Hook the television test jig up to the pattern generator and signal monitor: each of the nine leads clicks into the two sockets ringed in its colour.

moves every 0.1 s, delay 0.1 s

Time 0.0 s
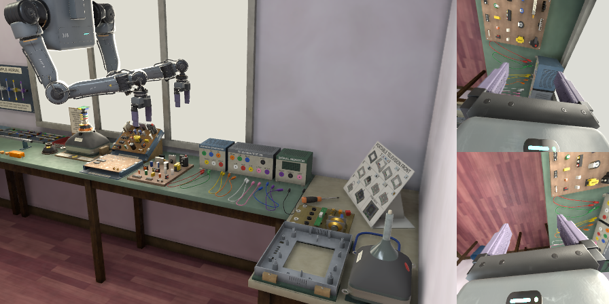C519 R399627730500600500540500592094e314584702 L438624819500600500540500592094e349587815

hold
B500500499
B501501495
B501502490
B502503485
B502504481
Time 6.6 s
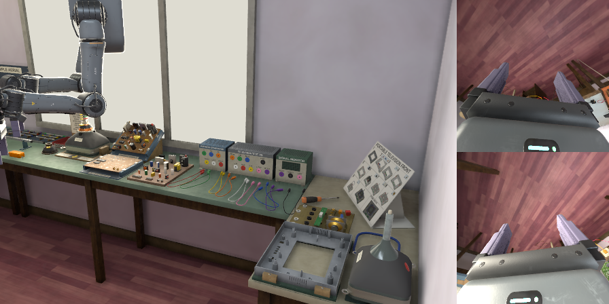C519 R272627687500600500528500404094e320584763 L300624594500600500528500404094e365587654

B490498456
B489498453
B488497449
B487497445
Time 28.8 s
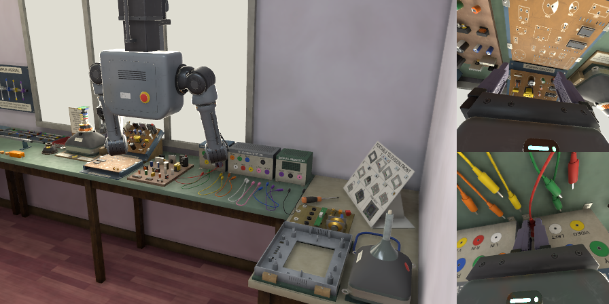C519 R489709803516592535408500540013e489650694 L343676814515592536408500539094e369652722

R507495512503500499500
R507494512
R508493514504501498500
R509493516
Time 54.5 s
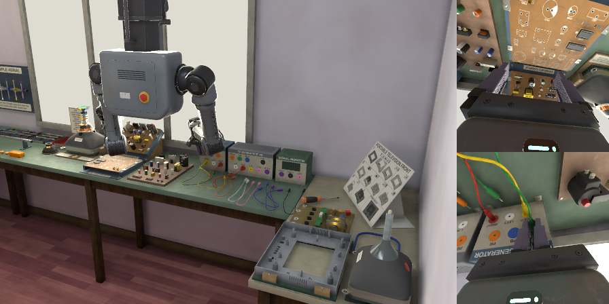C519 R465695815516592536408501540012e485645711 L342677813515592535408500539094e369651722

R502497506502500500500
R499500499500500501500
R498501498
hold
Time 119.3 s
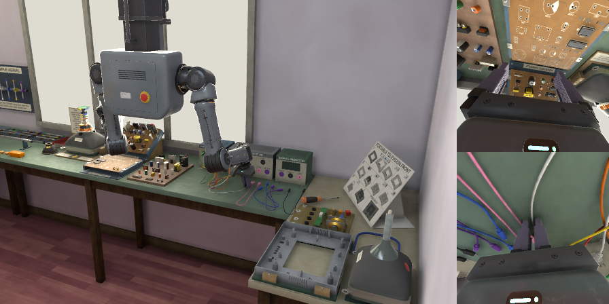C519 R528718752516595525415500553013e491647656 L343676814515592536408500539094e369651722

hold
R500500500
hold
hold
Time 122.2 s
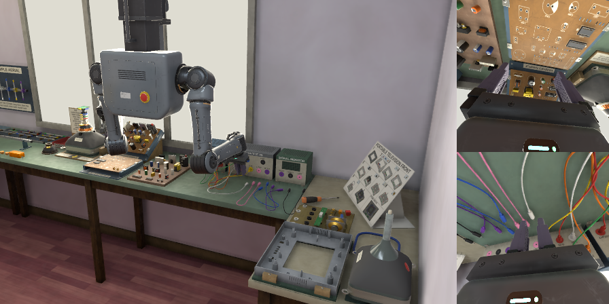C519 R521698751518594531414500551021e478648653 L343676814515592536408500539094e369651722

R507500510e519498496
R502500502
hold
hold
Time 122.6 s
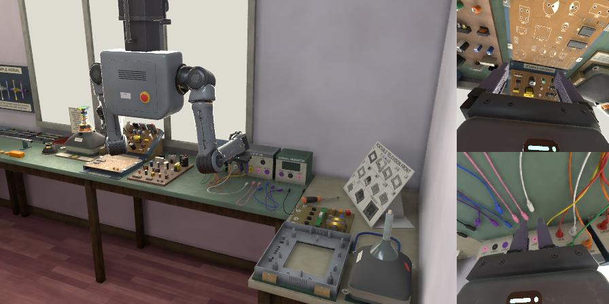C519 R523698754519592534413500549021e484647654 L343676814515592536408500539094e369651722

R503504503500496500500
R507509506500492500500
R508519508500491500500
R507528507500492500500
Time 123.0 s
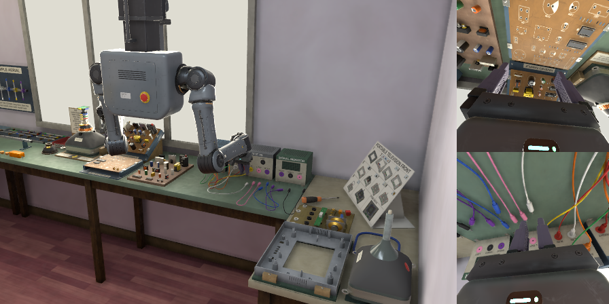C519 R525701756516592536409500542021e485648655 L343676814515592536408500539094e369651722

R504532503500495500500
R501531500
R500525500
R500517500
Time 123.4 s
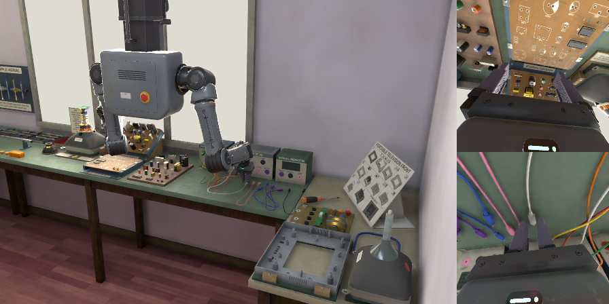C519 R527715757514592536407500537021e492646655 L343676814515592536408500539094e369651722

R500508500
hold
hold
R500500500500500500479
hold
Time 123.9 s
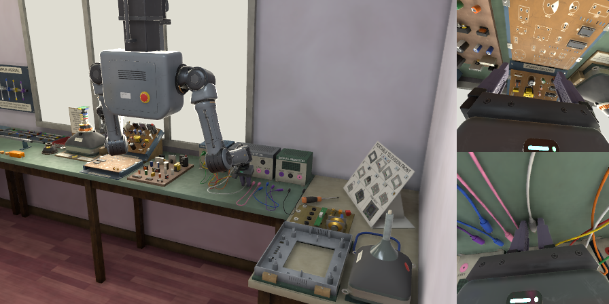C519 R526718757514592536407500537021e493646655 L343676814515592536408500539094e369651722

hold
hold
hold
hold
R497489502
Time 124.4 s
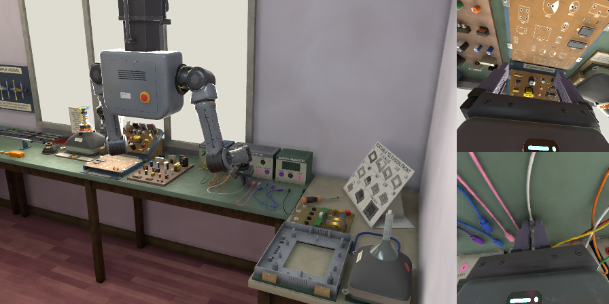C519 R526718757514592536407500537012e493646655 L343676814515592536408500539094e369651722

R494477505
R490466507500500499500
R487459510
R483458512
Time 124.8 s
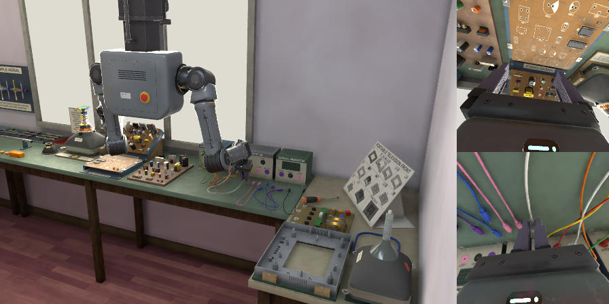C519 R524709759515592537407500537012e490647656 L343676814515592536408500539094e369651722

R479462516499500499500
R472472523498500498500
R466482529499501497500
R462492530499501497500
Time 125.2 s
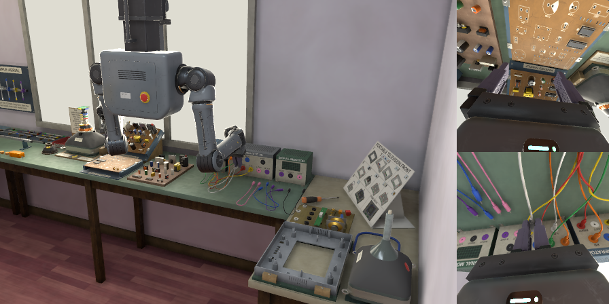C519 R514693766517592535407503537012e484650663 L343676814515592536408500539094e369651722

R461498529499501497500
R460500530499501497500
R461500530498500497500
R460500530498500498500
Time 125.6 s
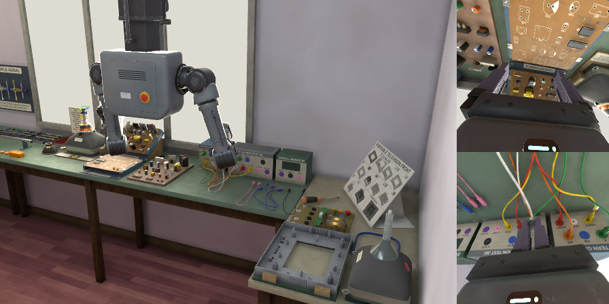C519 R497690779523591533408508539012e500647674 L343676814515592536408500539094e369651722

R460500530499500498500
R465502527499500497500
R473505524499501497500
R483515521
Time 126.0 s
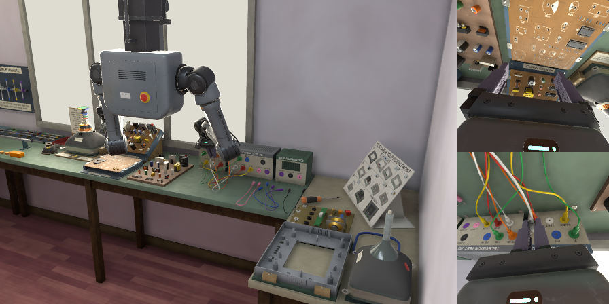C519 R480691792527591531409514539012e503646693 L343676814515592536408500539094e369651722

R491525518
R499531515
R503531513
R504524510
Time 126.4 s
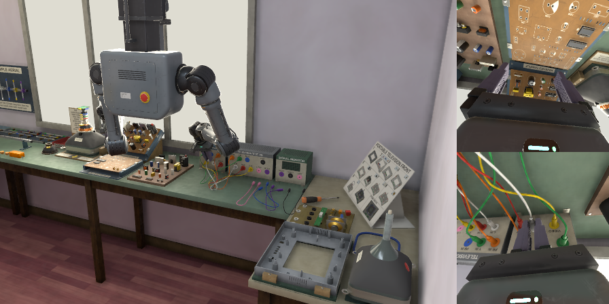C519 R476701800529591530410515540012e501644704 L343676814515592536408500539094e369651722

R504516508e501496510
R504509508
R504503509
R503500508
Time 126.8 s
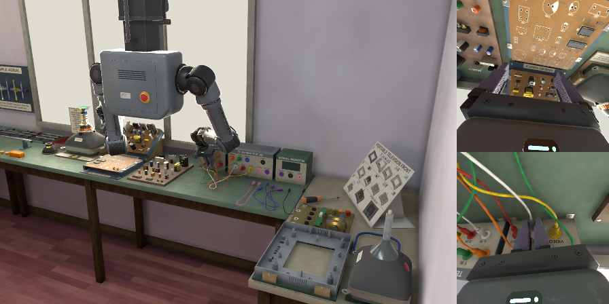C519 R477709805529591531410515540012e501642709 L343676814515592536408500539094e369651722

R502498506
R502499504
hold
hold
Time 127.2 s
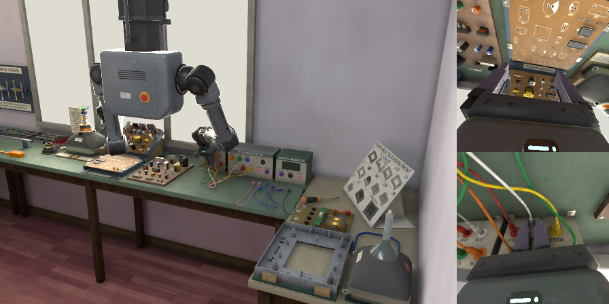C519 R478709807528591530409515540012e500642711 L343676814515592536408500539094e369651722

hold
R502498505501500500500
R503497508502499499500
R504496511
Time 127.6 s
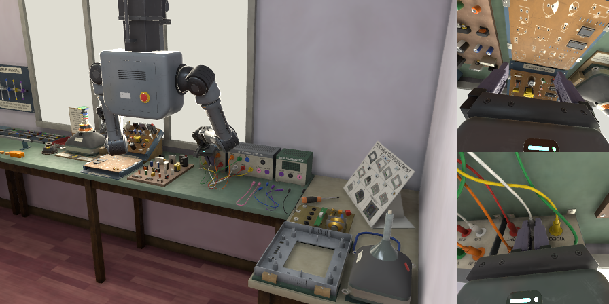C519 R479709808528591530409515539012e500641711 L343676814515592536408500539094e369651722

R505494513503500499500
R505493513
R506493516504500499500
R506492517
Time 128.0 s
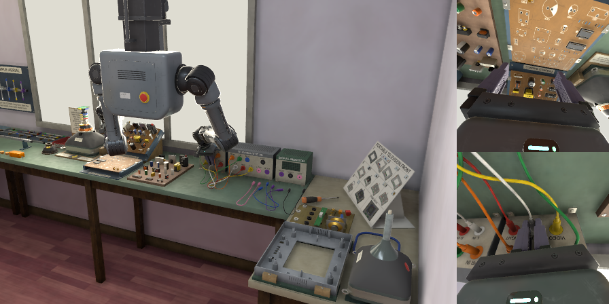C519 R479709809528591530409516539012e500641713 L342677813515592535408500539094e369651722

R507492518505500499500
hold
R506493515504500499500
R503496508503501500500
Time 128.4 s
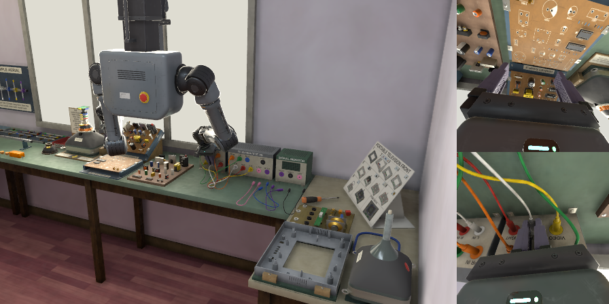C519 R479709809529591530409516539012e500641713 L342677813515592535408500539094e369651722

R500500500501501501500
R499500499
R499500499500500500500
hold
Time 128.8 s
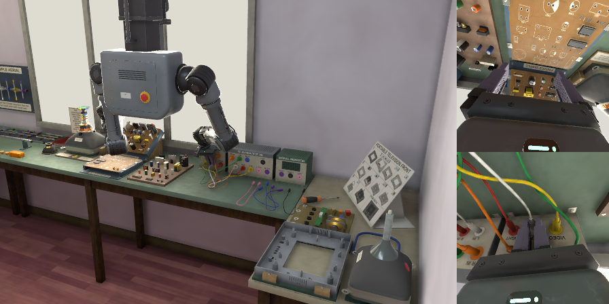C519 R479709809528591530409515540012e500641711 L343676814515592536408500539094e369651722

hold
R499500499500500500510
R499500499500500500509
hold
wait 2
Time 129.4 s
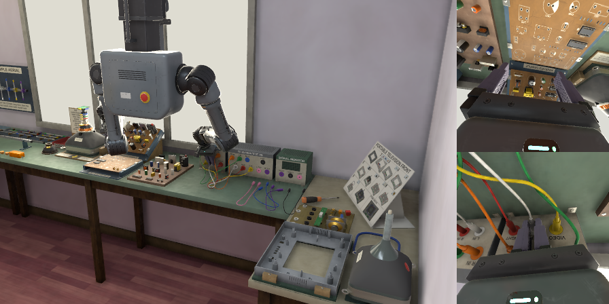C519 R479709809528591530409515540015e500641711 L343676814515592536408500539094e369651722

hold
R500499500
R498489499
R495477498
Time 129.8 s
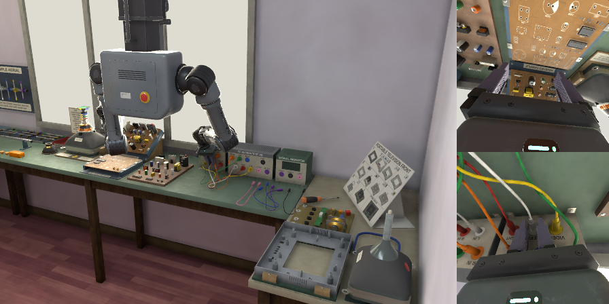C519 R479708808528591530409515540021e500641711 L343676814515592536408500539094e369651722

R493468497
R493465496
R501470491
R511480483500501501500
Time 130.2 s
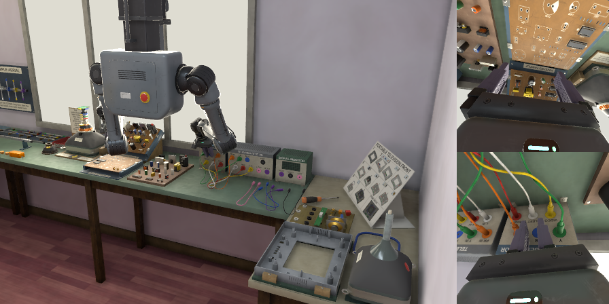C519 R476694807528591531409514539021e498643709 L343676814515592536408500539094e369651722

R524491473501502501500
R533498466501502502500
R537501463501502502500
R537501463501503502500
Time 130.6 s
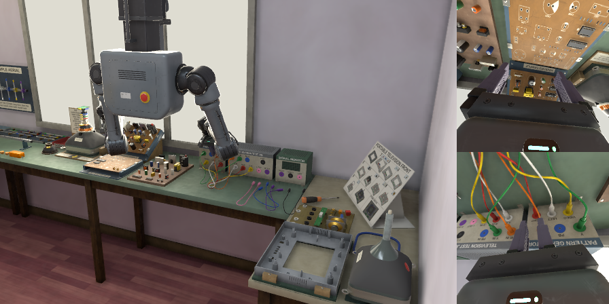C519 R488690794526592531410511542021e501646695 L343676814516592536408500539094e369651722

R537500464501503502500
R537500464501502502500
R537501464501502502500
R536501464501503502500e479502466
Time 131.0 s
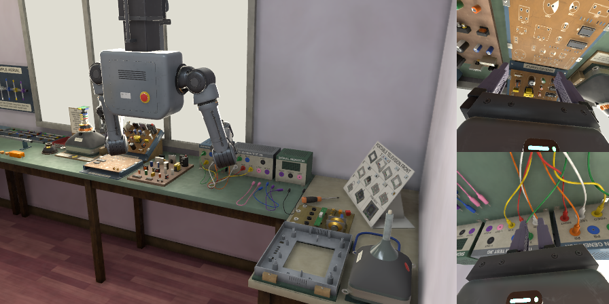C519 R505690778524592532411507545021e499648675 L343676814516592536408500539094e369651722

R537500464502503502500e473502473
R538499464502503502500
R538500463501503502500
R537501464
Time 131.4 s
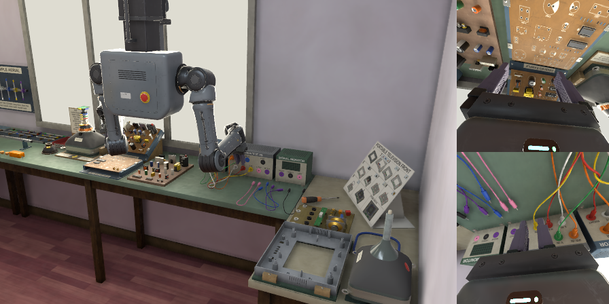C519 R521690762522592533413503549021e485649662 L343676814516592536408500539094e369651722

R536505464501502501500
R535510466501503502500
R529520471
R523526478
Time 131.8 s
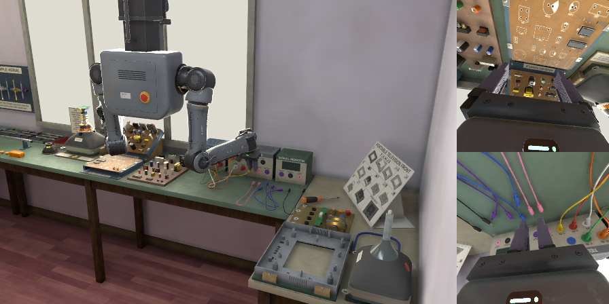C519 R537694747520592534414499552021e470651667 L343676814515592536408500539094e369651722

R517523484
R510517491
R504509497
hold
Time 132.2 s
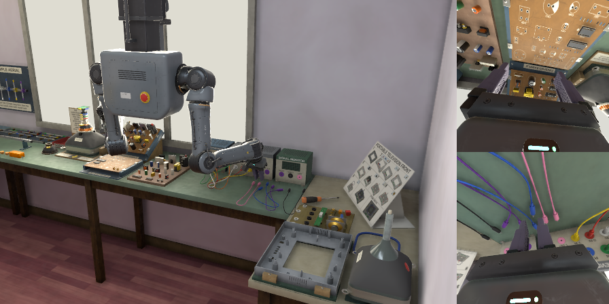C519 R543703741520592533414500552021e476649659 L343676814515592536408500539094e369651722

hold
R502504504500503500500
R505509508500506500500
R506517509500506500500
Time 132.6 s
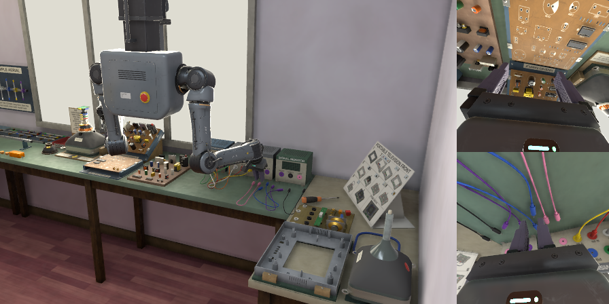C519 R544705742521592533416500554021e477649658 L343676814515592536408500539094e369651722

R505522508500505500500
R502523504
R500520501
R500516499
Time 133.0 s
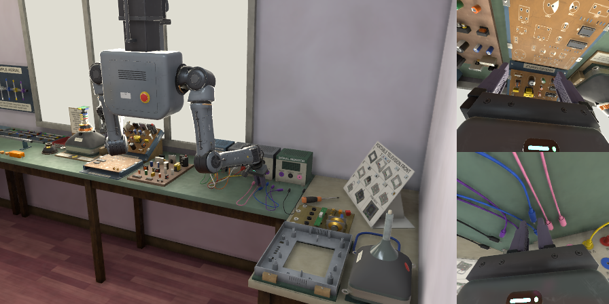C519 R545714745523592531419500559021e481649657 L343676814515592536408500539094e369651722

R500511499
R499506498
R497502498500500500479
hold
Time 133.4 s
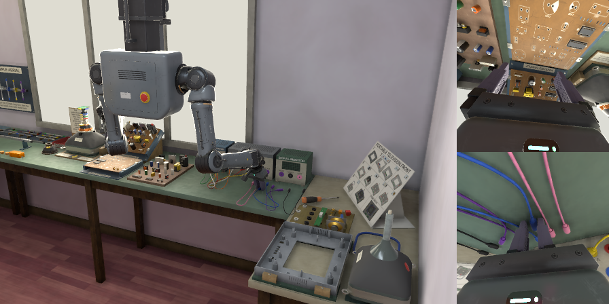C519 R545718745523592532419500559021e483648656 L343676814515592536408500539094e369651722

R498500500
hold
hold
hold
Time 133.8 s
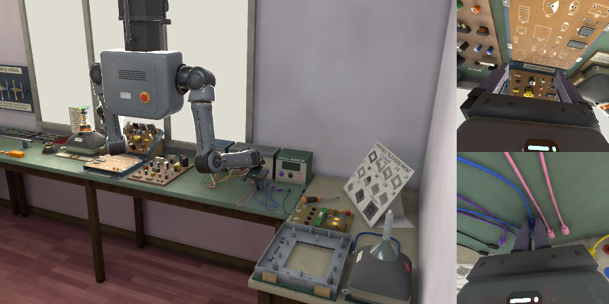C519 R544718744523592532419500559013e482648656 L343676814515592536408500539094e369651722

hold
hold
R500488500500499500500
R499476501500498500500
R497469506500497500500
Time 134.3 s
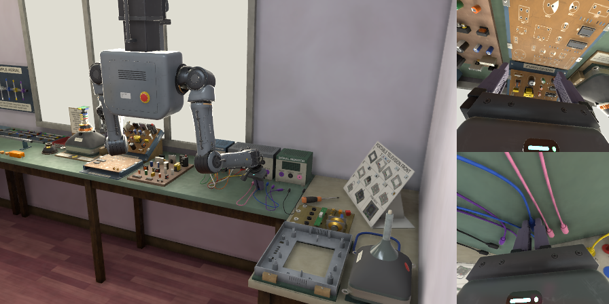C519 R544716744523592532419500559013e482648656 L343676814515592536408500539094e369651722

R492468513500496500500
R484474525500495500500
R477481537500493500500
R473486543500492500500
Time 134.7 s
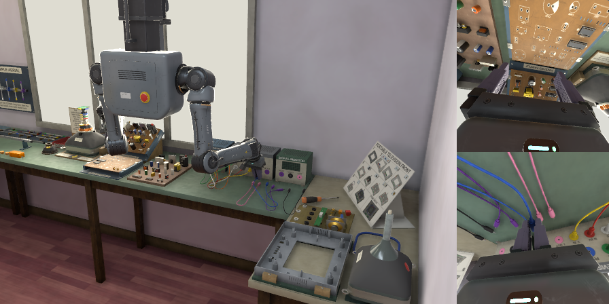C519 R540703750521592533416500554013e478650661 L343676814515592536408500539094e369651722

R472488544500493500500
R473490542500493500500
R477491539500494500500
R485493534500496501500
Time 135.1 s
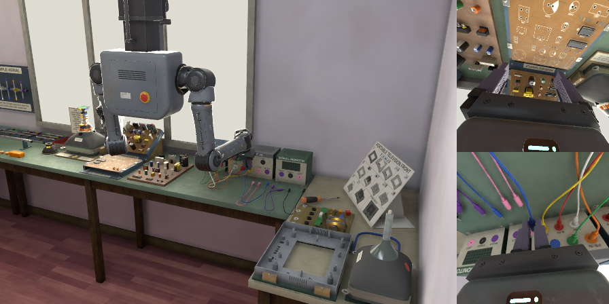C519 R528698769518592535410500544013e482651670 L343676814515592536408500539094e369651722

R494495527500498501500
R500497520501499500500
R504499513
R505500510
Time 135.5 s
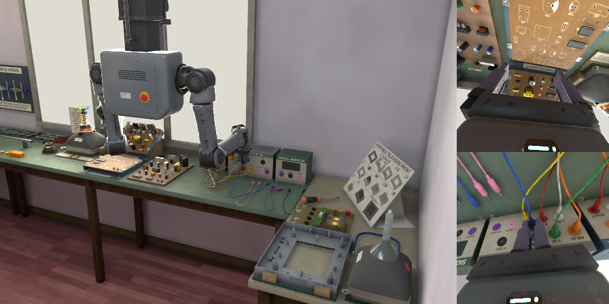C519 R524695782516592536408500540013e485651679 L343676814515592536408500539094e369651722

R505500510
R504500509
R503499506
R501499503
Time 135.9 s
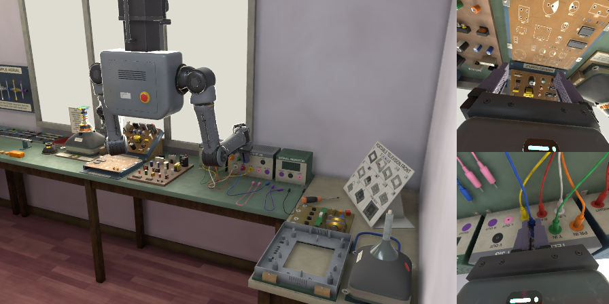C519 R526695786516592536408500540012e487651683 L343676814515592536408500539094e369651722

hold
hold
R502498505501500499500
R504497509502500499500
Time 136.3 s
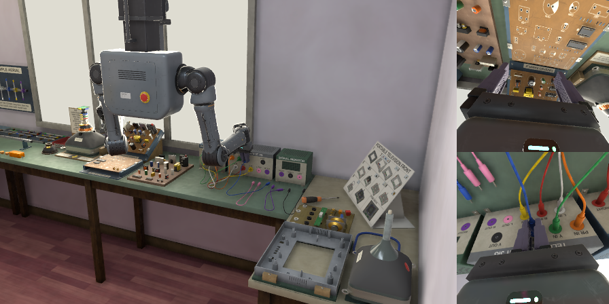C519 R526695786516592536408500540012e488651684 L343676814515592536408500539094e369651722

R505496511
R506494512503500499500
R506494513
R506493514504500498500
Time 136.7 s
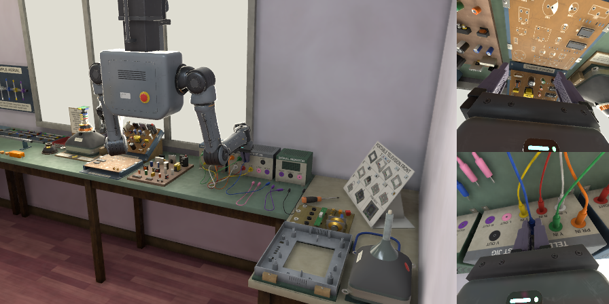C519 R527695788516592536408500540012e489650686 L343677814515592536408500539094e369651722

R507493516505500498500
R507492516
hold
R506494514504500499500
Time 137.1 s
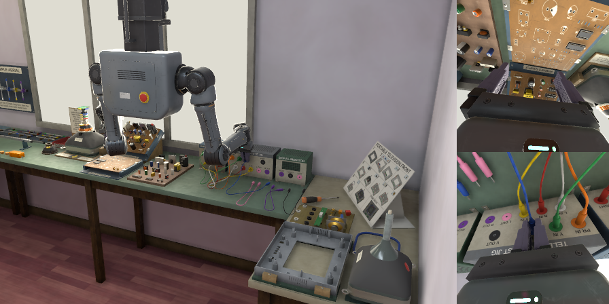C519 R527695788516592536408501540012e490650687 L342677813515592535408500539094e369651722

R503497506502500500500
R500500499501500501500
R499500498500500500500
hold
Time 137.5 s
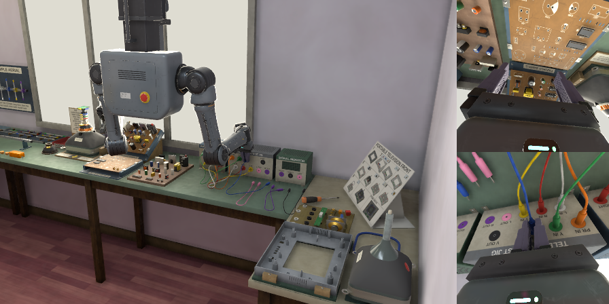C519 R527695788515592536408500540012e488651686 L343676814515592536408500539094e369651722

hold
hold
R499501498500500501510
R499501498500500500509
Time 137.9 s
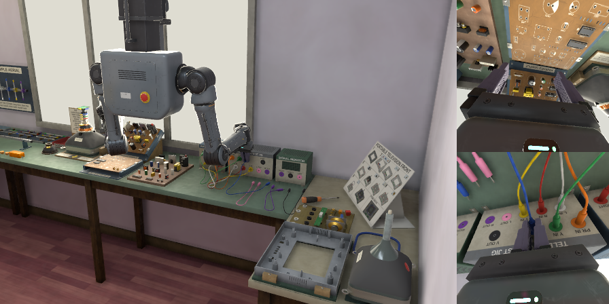C519 R527695788516592536408500540012e489650686 L343676814515592536408500539094e369651722

hold
hold
hold
hold
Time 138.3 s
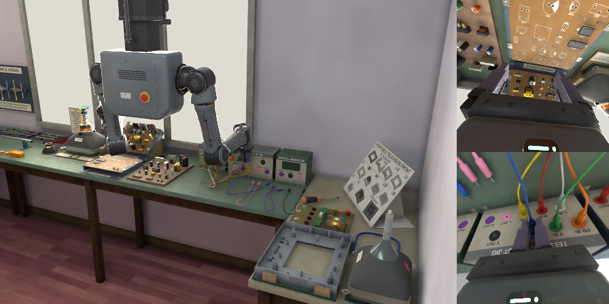C519 R527695788516592536408500540021e489650685 L343676814515592536408500539094e369651722

R500498499
R499490496
R499483491
R507484483500499501500
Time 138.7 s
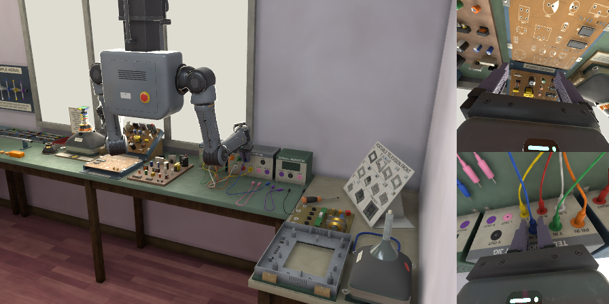C519 R527694787516592536408500540021e487651685 L343676814515592536408500539094e369651722

R519490474500498501500
R529497467500497500500
R534502463500497499500
R535508463499497500500e495499510
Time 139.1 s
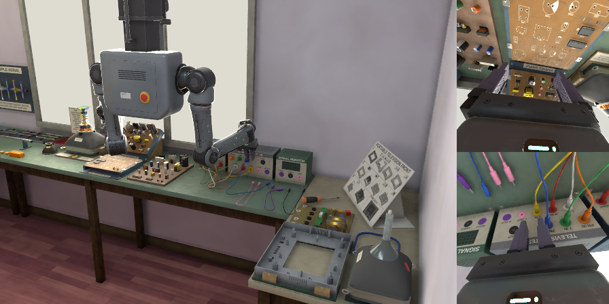C519 R534689776514592537407499537021e477652688 L343676814515592536408500539094e369651722

R534514465499497500500e505499507
R530522470
R523527476
R515524483
